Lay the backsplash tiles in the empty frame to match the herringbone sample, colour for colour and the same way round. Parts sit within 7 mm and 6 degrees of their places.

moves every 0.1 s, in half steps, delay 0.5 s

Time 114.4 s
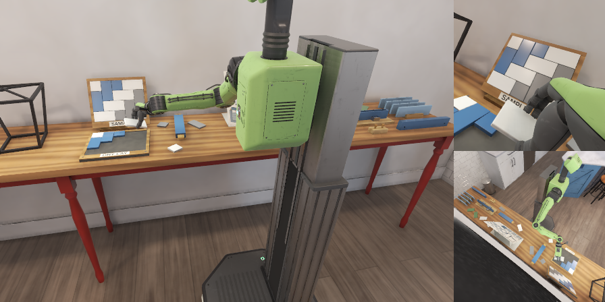C530 R396634542454588513457465583045t515517624i524577625m507577625r490543555e500598536

R494516508496522485500
R490520503492524481500
R491520505490522479500
R492520506491520477500
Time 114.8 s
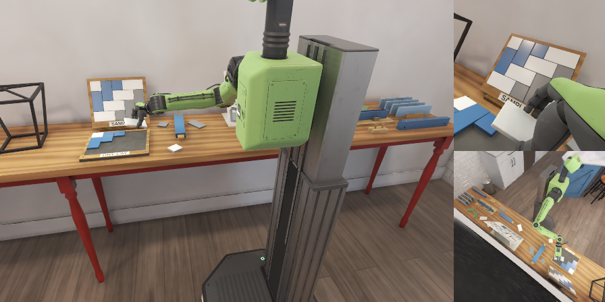C530 R396634542454588513457465583045t515517624i524577625m507577625r490543555e500598536

R492518506489518475500
R491518508489514475500
R491518508488512473500
R491518508488508473500
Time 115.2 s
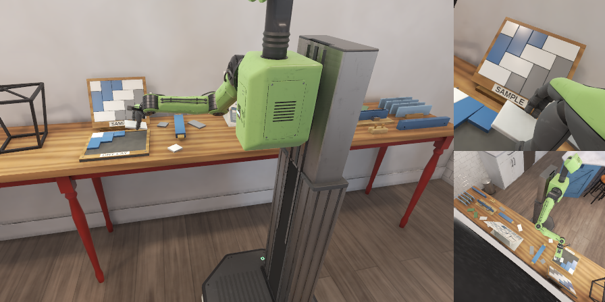C530 R394639544469594515467475591045t515517624i524577625m507577625r490543555e492606527

R492518506486506475500
R497510505491504484500
hold
R503498500
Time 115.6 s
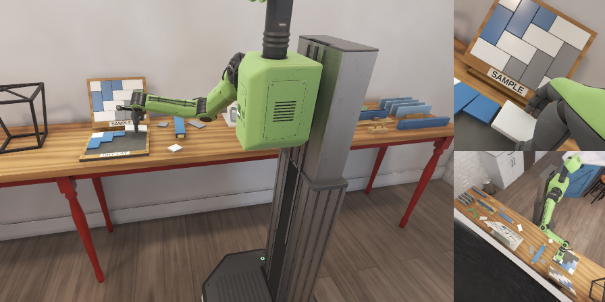C530 R393643545489599509474488596045t515517624i524577625m507577625r490543555e480608518

hold
hold
hold
R500508500501498502500
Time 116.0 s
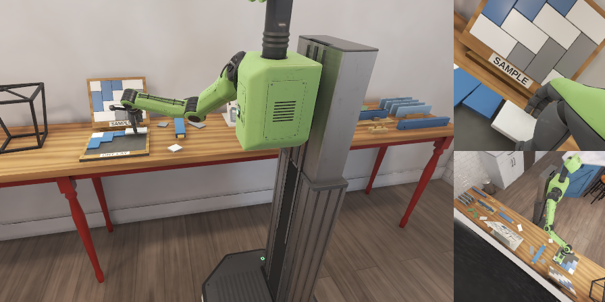C530 R392646546501600503476498597045t515517624i524577625m507577625r490543555e472605514

R497516500
R496516498498498501500
R492510496498500501500
R493508498498500501500
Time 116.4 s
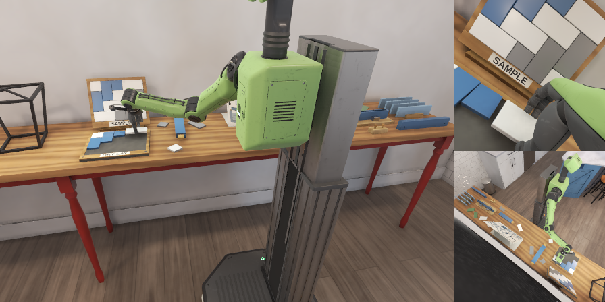C530 R393646546501600503476497597045t515517624i524577625m507577625r490543555e473606514

R499508498
R500506500
hold
hold
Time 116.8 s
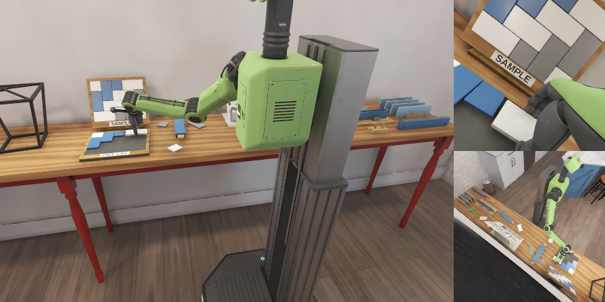C530 R392649546500600502475498597045t515517624i524577625m507577625r490543555e473606513

hold
hold
R502500499
hold
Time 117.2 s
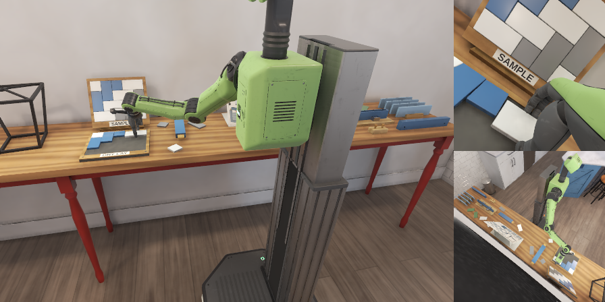C530 R391650546500600502475498597045t515517624i524577625m507577625r490543555e472606513

hold
Rt502514498i500494500m499492498
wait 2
R500502500t500507499i500497499m500496499
R500504500t499500500i500500499m501500500
R500502497500500503500t499499500i500502500m500502500
R500500497504498507500t499497500i500503500m500503500
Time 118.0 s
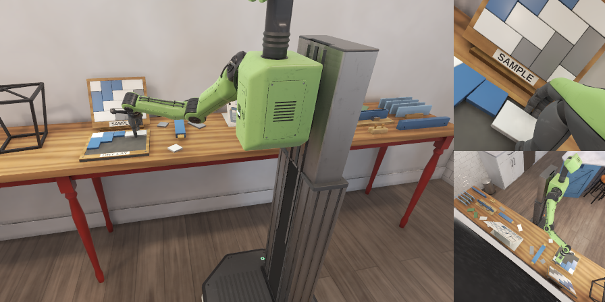C530 R392650546500600502475498597045t515517624i524577625m506577625r490543555e473607513

R502498499506496510500t500496500i500504500m500504500
R502496499507494515500
R502496499507494518500t500496500i500501500
R502496499506494516500
R500496497506492516500t500498500
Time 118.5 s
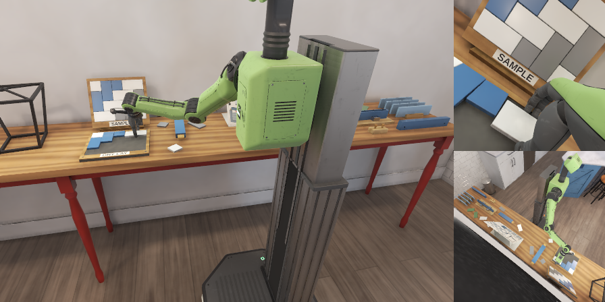C530 R391650545498600502475497597049t515516624i524579625m507579625r490543555e474607513

R500496497504492515500r500499503
R500498506504496507500r500498505
R497498515501500502500t500501500r500499505
R494500518502502499500r500499505
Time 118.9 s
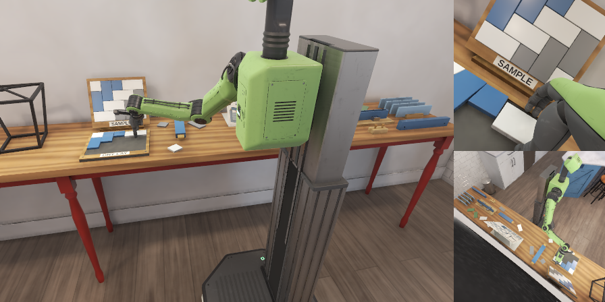C530 R391649546487599507472489595055t515512624i524582625m507582625r490543555e480609517

R494500515r500499504
R498500510500502500500
R500496503500504497500
R499482498497508487500
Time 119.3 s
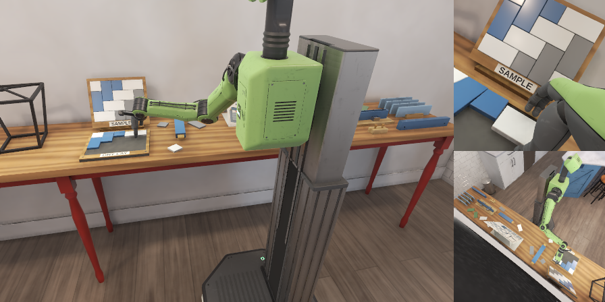C530 R391649546479597509469484594057t515510624i524582625m507582625r490541559e484609519

R499470496493512477500
R500476494494510481500r500500501
R503490497r500500502
R503498500
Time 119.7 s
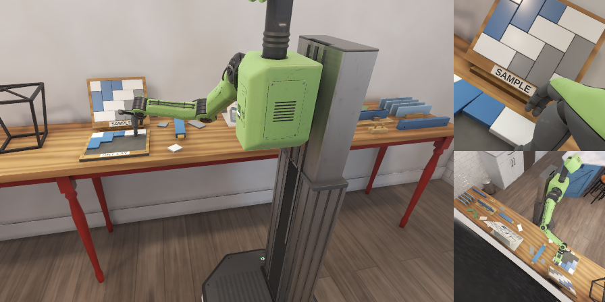C530 R390649549480597510470484594056t515511624i524582625m507582625r490540564e482608519

hold
hold
hold
hold
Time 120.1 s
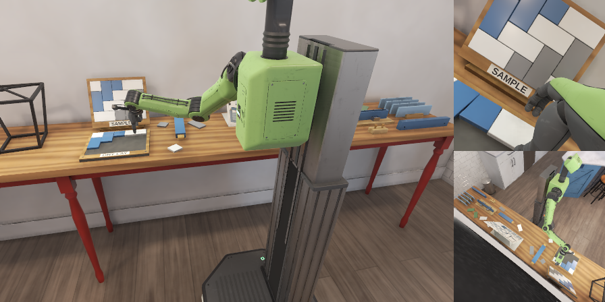C530 R390644548492599507475491596056t515511624i524582625m507582625r490540565e475606516

R500498500
hold
hold
hold
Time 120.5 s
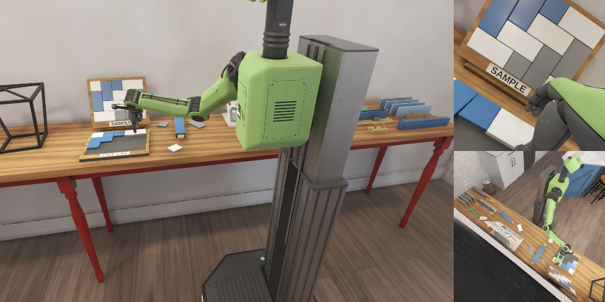C530 R391644548492599507475491596056t515511624i524582625m507582625r490540566e475606516

R505486490506496513500t500496500i499505500m500504500
R513472481512492524500
R519468476513488528500
R518468474512484527500i500501500
R514468473511480525500
R514468473509478523500
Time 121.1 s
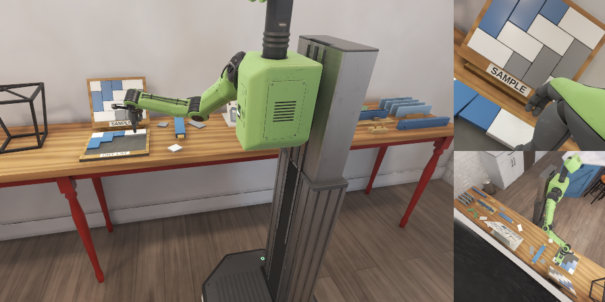C530 R390643548489599509474489596058t515511624i524583625m507583625r490540566e477606517

R515470474510476521500
R513472476507476518500
R507484484503484510500
R502496493
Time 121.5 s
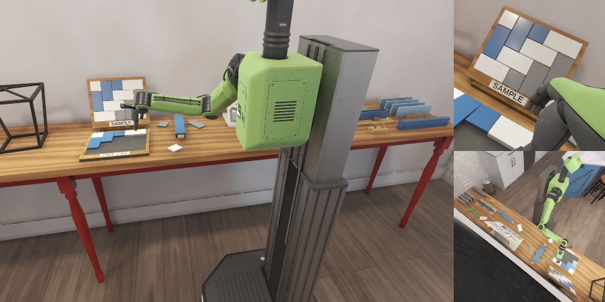C530 R394635543468593515467474591064t515507624i523586625m507586625r490540566e491606527

R499502498500498500500
hold
R500500500
hold
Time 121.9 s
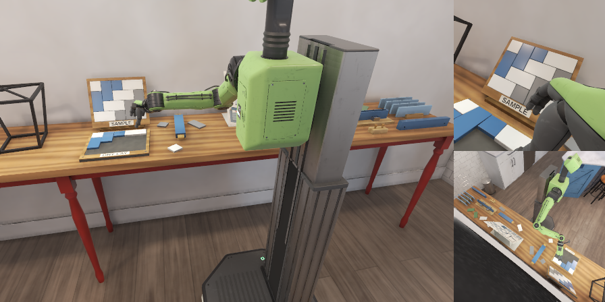C530 R396630538454588514457465583064t515507624i524586625m507586625r490540566e499598536

hold
R500496500
R500484500e500486500
R500468500e500470500
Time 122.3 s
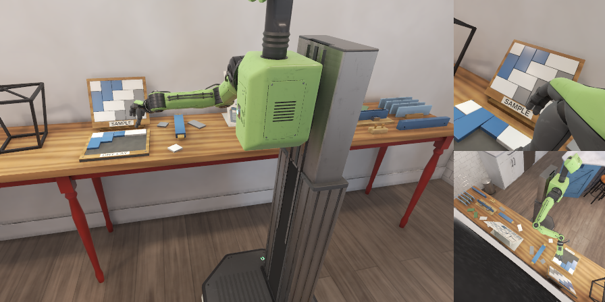C530 R396630538454588514457464583064t515507624i524586625m507586625r490540566e500598536

R502454499e500456500
R502446499e500452503
R500444500e498450501
R501446502e498452501
R501452502e500454500
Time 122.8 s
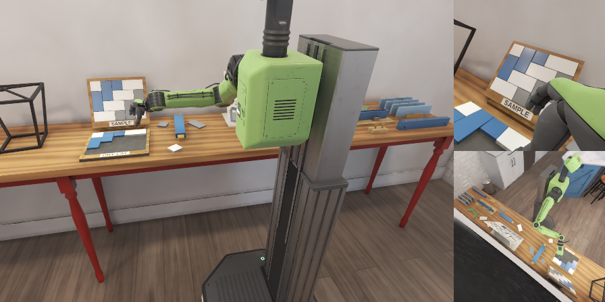C530 R396626538454588514457464583064t515507624i524586625m507586625r490540566e499595536

R501454502e500456500
R500456500e500456500
R500462500e502458499
R500478500e502472499
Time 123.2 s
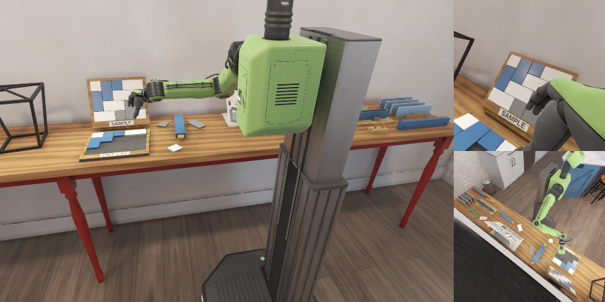C530 R396615538454587514457464583064t515507624i524586625m507586625r490540566e499584536

hold
hold
R500500500
hold
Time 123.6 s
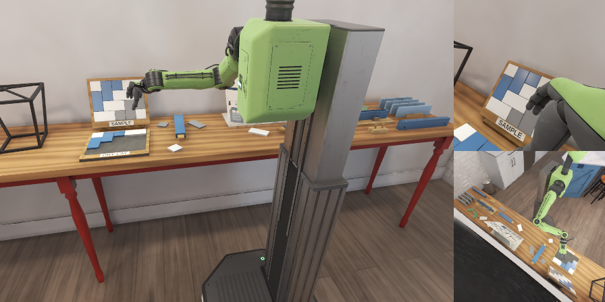C530 R396606538454588514457464583064t515507624i524586625m507586625r490540566e499575536

hold
B499500502
B497500505
B496500508
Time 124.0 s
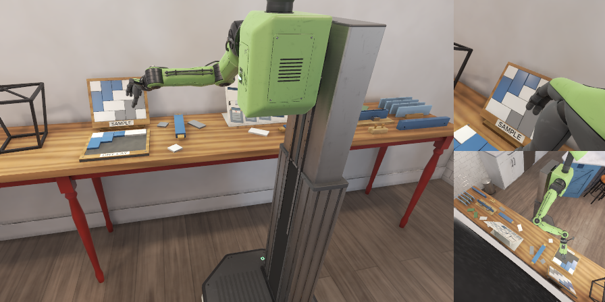C530 R396605538454588514457464583064t515507624i524586625m507586625r490540566e499573536

B497500505
B495500502
B490500500
B482500500
B475500499
